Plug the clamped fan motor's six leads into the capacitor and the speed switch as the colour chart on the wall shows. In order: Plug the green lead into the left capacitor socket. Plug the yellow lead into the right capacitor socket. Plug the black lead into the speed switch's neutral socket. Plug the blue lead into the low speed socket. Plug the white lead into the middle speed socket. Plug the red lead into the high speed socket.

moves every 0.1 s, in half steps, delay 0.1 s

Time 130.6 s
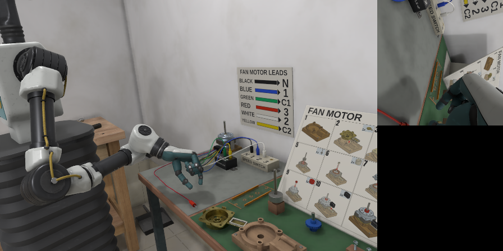C516 R492606458531577444592490537010t515529624i515564626m507544574r490540566l478539559e399575420

R482526496473490501500
R492520498480492500500
R497510501488496501500
hold
hold
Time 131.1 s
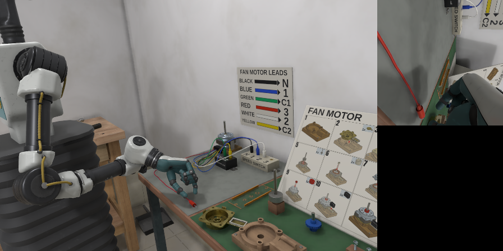C516 R488612455535564432589500545010t515529624i515564626m507544574r490540566l478539559e391578425

R501498503
R501500503
R503512499
R506524496500502500500
R506530496
R504526500
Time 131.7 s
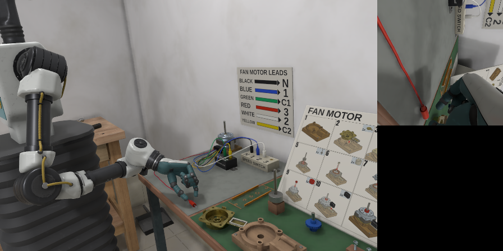C516 R489615455534564431590500545010t515529624i515564626m507544574r490540566l478539559e391578426

R501518503
R501512503
hold
R499502502
hold
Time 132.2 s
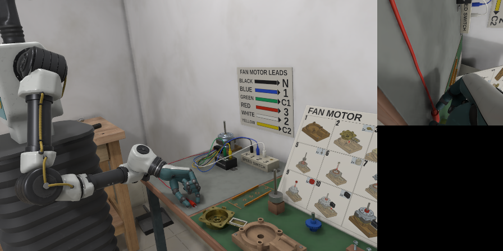C516 R490619455534564431590500544010t514529624i515564626m507544574r490540566l478539559e391579427

hold
Rt501505500i501494500
hold
Ri501493500
Rt500505500i501491499
Ri501490499
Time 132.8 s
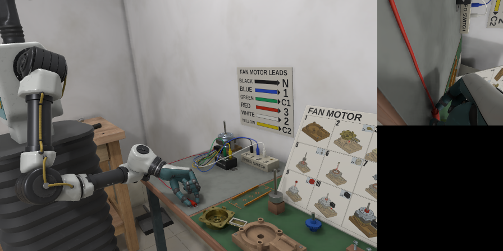C516 R490619455534564431590499544004t515533624i515562627m507544574r490540566l478539559e391579427

Rt500504500i501490499
Rt501503499i502491497
Rt501510497i502486495m500500498r500500498l501500498
Rt502516494i504480492m500500497r500500497
Rt502517494i504479492m500500497l501501497
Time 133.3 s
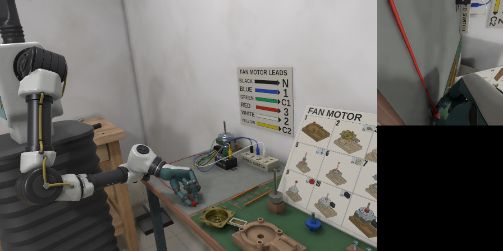C516 R490619455535564431590499544001t515535624i516559627m507544573r490540565l479539558e391579427

Rt502517494i504478492m500500497r500500497
Rm500500497r500500497l501500498
R497500501504502502500i502478491m500500497l500500498
R499494502511504501500m500500497r500500497l500500498
R508482506518506500500
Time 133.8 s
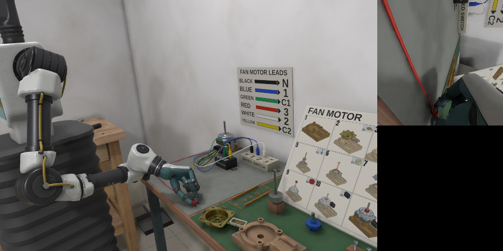C516 R490618455535565432590498544000t514536624i519558627m507544568r490540561l479540555e391578426

R521470512525510499500t504517494m500500497r500500497l500501498
R533462518530512497500t505512496i498485494m500500497l500501498
R542462520535514497500t506508498i498490496r499501498l500501498
R547466522537516497500m500501498
R551470524537516497500t503510497i501491497l500501499
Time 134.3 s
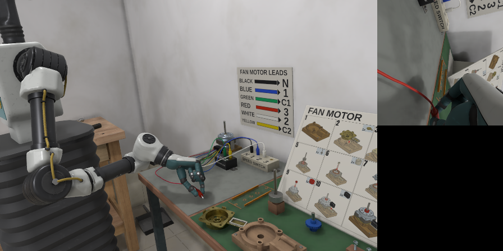C516 R497612458530580447594486533001t517534625i516557626m507544564r490541557l479541552e400576422

R553474527537516497500t500511497r500502499
R555476528536516499500
R557476529536516499500
R558478527537516497500
R558480527537514497500
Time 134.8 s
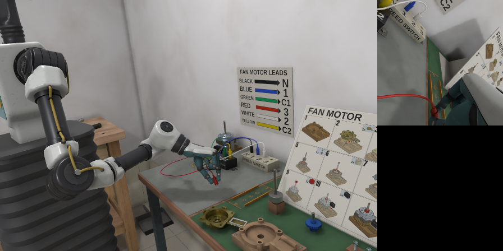C516 R510607465525592469596478514001t517534625i516557626m507545563r490543556l478542551e415573422

R559482530537514497500
R561482531534516498500
R561484531536516499500
R560484533536516499500
R560486533536516499500t499511496i501490497
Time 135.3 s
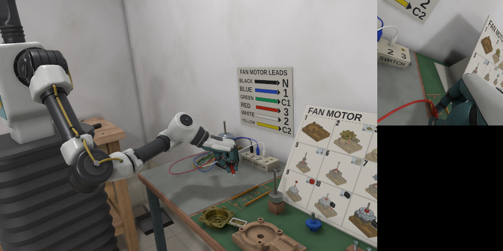C516 R527603474524597500597476491001t517535625i516557626m507545563r490543556l478542551e427572426

R562488534537516497500
R562490534537516497500
R560490533536516499500t500512497i502487496
R561490535536516499500t501513496i503485495
R561492535536516499500t501515495i503483494
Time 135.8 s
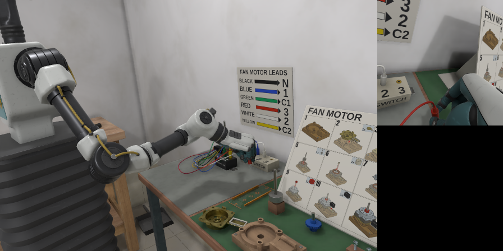C516 R543601483527593527594482470001t516535624i516558627m507545563r490543556l478542551e436572436

R560496537536516499500t501517494i503482493
R559498539535516501500t502519493i503480492
R556502540532516502500
R548502538528514502500t501518493
R533506533521510501500
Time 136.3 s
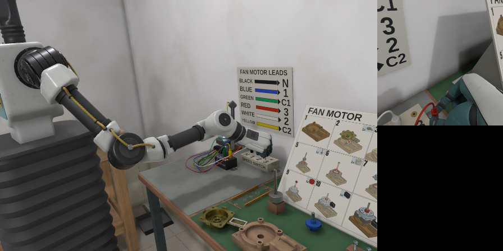C516 R559601494531581550588495454000t516536624i516557626m507545563r490543556l478542551e445570452

R520504523515506501500
R506500510t501513496i502486495
Rt500508498i501490497
Rt501509497
hold
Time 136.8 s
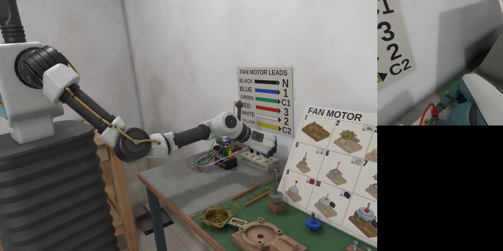C516 R563602498532576556587500450001t515535625i516557626m507545563r490543556l478542551e449568459

hold
R504496511496502498500
R508498521495502496500
R510504527494500495500
R509512522494500495500
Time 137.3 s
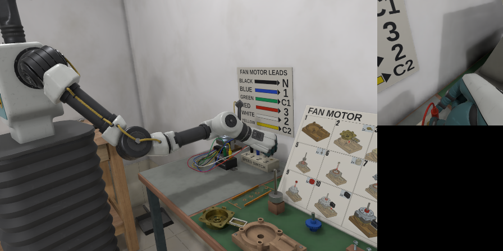C516 R565602500534577554586498450001t516535624i516558627m507545563r490543556l478542551e449568462

R506512516495500496500
R501510507
R499508502
R497508501
hold
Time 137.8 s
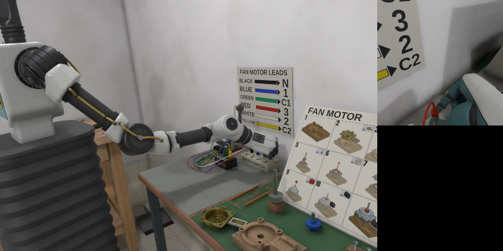C516 R567606503535578552586494450001t516535624i516558627m507545563r490543556l478542551e450567467

hold
hold
R496506498t499511497i502488496
R497512496
R496514498t499512496i502486495
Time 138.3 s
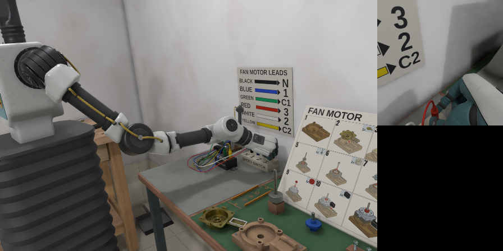C516 R567607503536578552586494450001t516535624i516558626m507545563r490543556l478542551e450567468

R498508499t500515495i503485495
R497506501t501517494i503483494
Rt501519493i503481493
Rt501521492i503479491
Rt501523491i504477490
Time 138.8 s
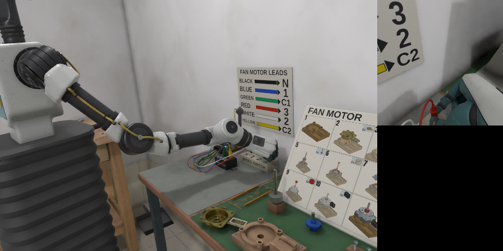C516 R567608503536577552586494450000t516536624i516557626m507545563r490543556l478542551e451567468

Rt501517494i503482493
R497502501501500503500t500506498i499493498
R500498500503500504500t500499500i498501500
R499484502503500504500t500497500i499503500
R498468504505500504500t500495500i499505500
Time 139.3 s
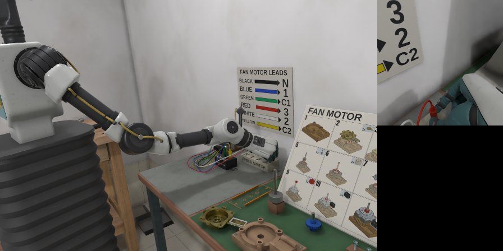C516 R567608503534577553586496450002t516534624i517558627m507545563r490543556l478542551e451567468

R498464504505500503500t500494500i498507499m500500502r500499502l500499501
R496470503504500502500t500496500i499505499m500499507r500498507l501498505
R496482503502500501500t499500500i499502499m500499505r500498506l500499504
R497490501r500499503l500499503
Ri500499500m500499504r500500502l500500502
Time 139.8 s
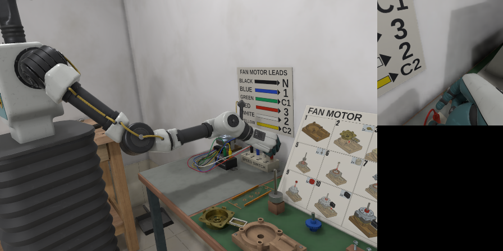C516 R567603504533577555586500450010t515529624i515564626m507544568r490541562l478540555e451566466

Rt500501500i500499500r500499503
Rt500505500i501495500m499500505r500500504l501499504
R498496499i501494500
Rt500505500
Rt500504500i500494500
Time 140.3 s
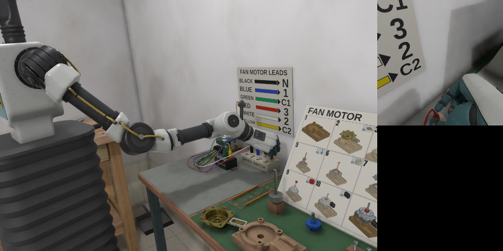C516 R567603504533577555586500450002t515534624i516559626m506543574r490540566l479539559e451566466

Rt500504500i500495500
Rt500504500i501494500
Ri501496500
Rt500504499i501494498r500500499l500500499
Rt500508497i501491496m500500497r500500497l500500498
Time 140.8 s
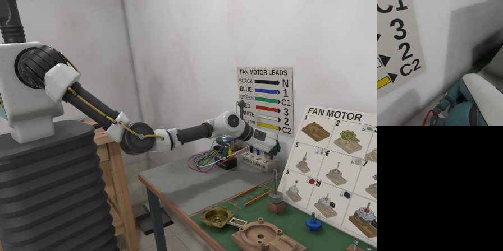C516 R567603504533577555586500450000t515537625i516555627m506543574r490541566l479539560e452566466

R497496501t501512495i502488495l501500497
Rt501513495i502487495m501500497r500500497
Rt501509497i502490497m501500497r500500497l501501497
Rt501506499i501493498m500500497r500500497
Rm500500497r500500497l500500498
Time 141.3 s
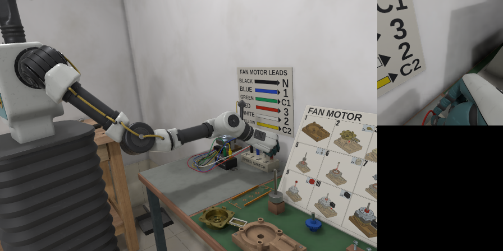C516 R567603504533577555586500450000t515538624i517553626m507543570r490540562l479539556e452566466

Rm500500497r500501498l500501498
Rm500501498
hold
R496498498
R496502498
R496512498
R496522500t500507498
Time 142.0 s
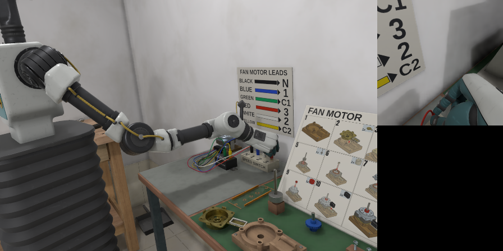C516 R567603503533576555586499450000t515538625i516553626m506544566r490541560l479541553e451566466

R496526500t500508498i501493498r499501499
R496530500t499508497m500500499
R496530500
R496530498i501493497
R495528497m500500501
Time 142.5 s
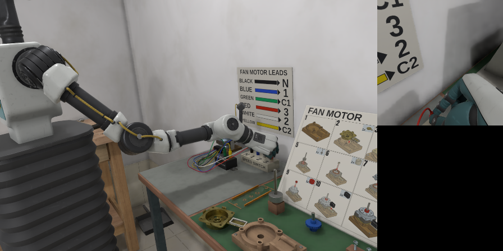C516 R566604503534575556586498450000t518538624i517551625m506544565r490542559l479541553e451566466

hold
hold
R498518508i501496499r500500501l500500501
hold
hold
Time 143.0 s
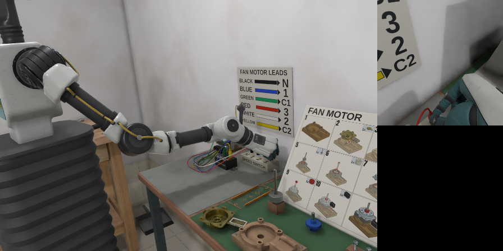C516 R566606502534576556586499450000t518539624i517549625m506544566r490542559l479541554e451566466

hold
R498506504t498507498m500500501
R497494501t498504499i500500499m500499502r500499501l501499501
R501486507t498497500i499507500m500499505r500498503l500500502
R503480512t498493500i498512500m500500506r500498504l500500503
R500482513t499491500i498513501m500500506l500500503
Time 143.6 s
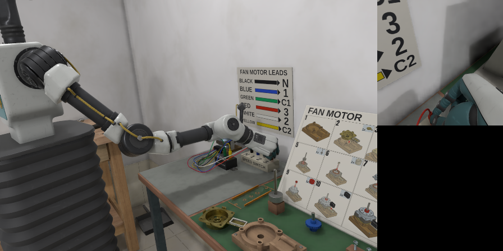C516 R566605502533577555586500450000t516539624i517551624m506543569r490541561l479540555e451567465

R497488507t500493500m500500502r500500502
Rt500497500i499503500m500500501r500500502
Rl500500501
Rt500501500
Rl500499501
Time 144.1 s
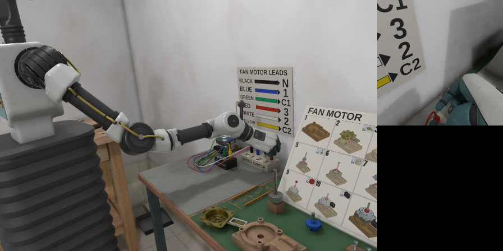C516 R567603504533577555586500450008t515530624i515562625m506544574r490540565l478540559e451566466

R498498499t500505500i500497500l501499501
R498504499
R496504498i500497500
R496502500t500504500i500496500
hold
Rt500504500i500496500
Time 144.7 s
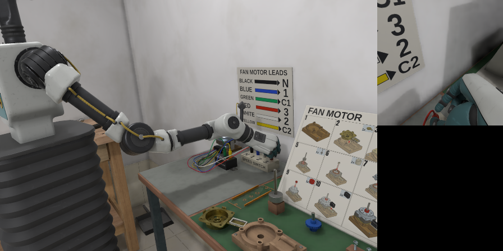C516 R567604503533577555586500450001t515535624i516559625m506544574r490540566l479539560e451566466

Rt500499500i500496500
Rt500498500i500496500
Rt500501500i500499500
R498498499t501507498i501496498m500500499r500501499l500500499
R496502500t501512497i501492497m500500497r500500497l500500497
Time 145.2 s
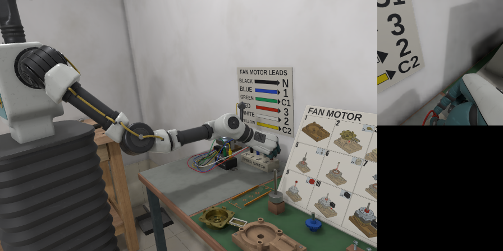C516 R567604503533577555586500450000t515535624i516555626m506544574r490540566l479539560e451566466

R496508500t501512496i502490496l501500497
R496514500m500500497r500500497
R496520498i502490496m500500497r500500497l501501498
R496522498m500500497l500500498
R495522497t498511497i501491497m500500497r500500497l500500498
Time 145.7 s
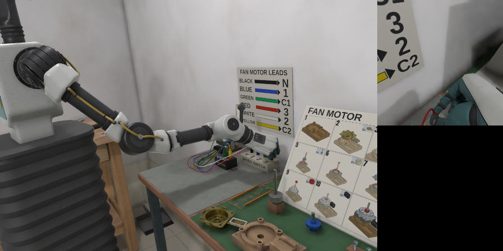C516 R567605503533576556586499450000t517538624i517554625m506544570r490540562l479539556e451566467

R495520496t498510497i501493497m500500497r500500497l500500498
R495520496t496506498i500496498m500500497r500501498l500501498
hold
R497520501
hold
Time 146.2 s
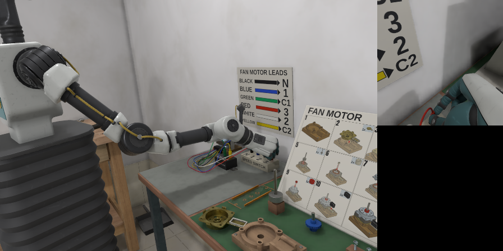C516 R566606503534575556587499450000t518537624i517554624m507544566r490540559l479540553e451566466

Rt495507498m500500501r500501501l500500501
R497518501498500504500
hold
hold
R497506501t497504499i500498500
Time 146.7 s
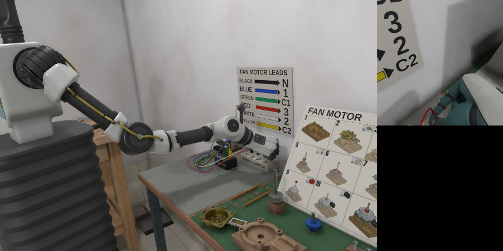C516 R566606503533575556587499450000t518537624i517553624m507544566r490541560l478540554e451566466

R496494498t500501500i500501500
R490482489496502503500t500498500i500502500
R476468480494502499500t501496500i500504500
R451450477488504497500t500489500i499511501m500500502r500499501l500500501
R427440477483506494500t499490500i499511501m500499503r500499503l501499503
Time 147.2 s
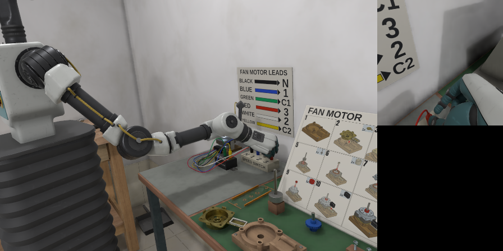C516 R564602500533578553586498449001t518535624i517556624m507544567r490541560l478540554e450568462

R407438481477508492500t498493500i499509501m500499504r500499505l500499504
R398444487473510492500t498497500i499505500m500499504l500499504
R392456491473510492500l500500502
R391464493475508492500t499499500m500500502r500500502l501500502
R393472493477508493500m500500502
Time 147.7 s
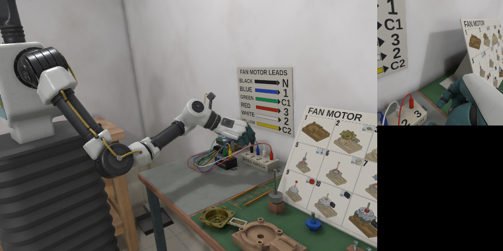C516 R540589494543584533581481444014t516526624i515567625m507543572r490540565l478539558e435576451

R399476494478508494500
R416482496484506497500t499500500m500501502
R437488497488504497500
R467494500
R488498501
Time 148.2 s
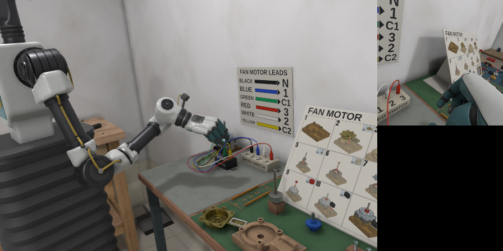C516 R519585492548586518577469444015t515525624i515568625m507544574r490540566l479539560e419583453

hold
hold
hold
hold
R498498504
R497498505
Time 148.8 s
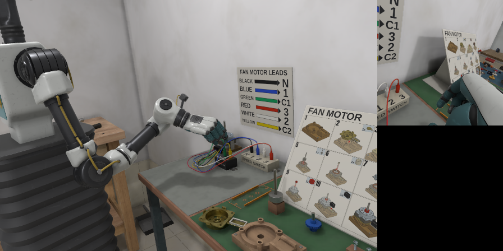C516 R519585492548586518577469444015t515525624i515568625m507544574r490540566l479539560e418584453

hold
hold
hold
hold
hold
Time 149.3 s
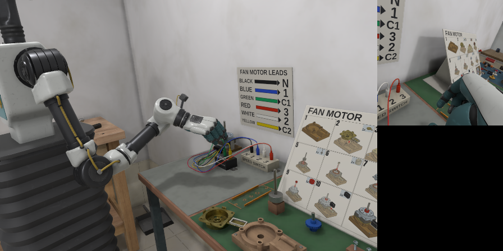C516 R519585493548586518577469444015t515525624i515568625m507544574r490540566l479539560e418584454

hold
hold
hold
hold
hold
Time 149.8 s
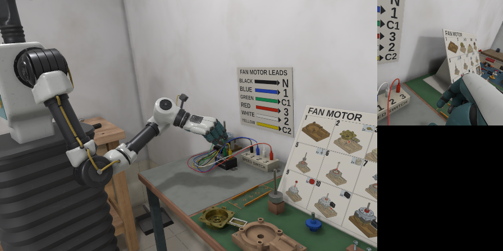C516 R519585493548586518577469444015t515525624i515568625m507544574r490540566l479539560e418584454

done
